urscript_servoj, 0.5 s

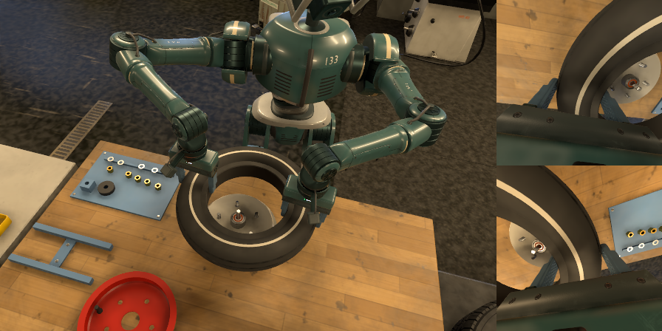R joints 118 55 -114 105 -75 85 61, 446 -271 179, 0 1 -100, -27 -96 0, 77. L joints 98 9 -91 69 -81 93 46, 518 2 179, -2 -1 -100, -24 -97 2, 78. Torso joints 399. Base. Camera 981 -126 894, -65 -2 -76, -8 100 5
servoj([2.0517, 0.9665, -1.9853, 1.8353, -1.3123, 1.4910, 1.0720]) # right
rq_move(77) # right
servoj([1.7174, 0.1518, -1.5937, 1.2056, -1.4128, 1.6172, 0.8095]) # left
rq_move(75) # left
set_torso([0.399])
set_base([0.000, 0.000, 0.0000])

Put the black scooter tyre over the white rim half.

servoj([1.9639, 1.0244, -2.0533, 1.8576, -1.4076, 1.3815, 1.0387]) # right
rq_move(100) # right
servoj([1.6253, 0.0981, -1.6462, 1.1931, -1.4778, 1.5153, 0.8450]) # left
rq_move(98) # left
set_base([0.000, 0.000, 0.0001])
